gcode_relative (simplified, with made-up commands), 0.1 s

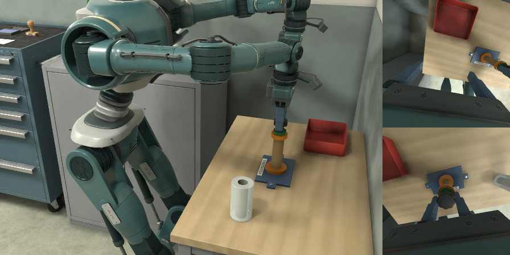R 487 -4 962, 0 0 -100, -1 -100 0, 38. L 479 235 1049, 0 -1 -100, 0 -100 1, 110. Base. Camera 587 -1078 1469, -29 85 -44, 95 32 0

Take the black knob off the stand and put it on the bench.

T1 G91 G1 X-0.1 Y-0.2 Z1.1 A-0.1 B0.0 C12.2 S0.3
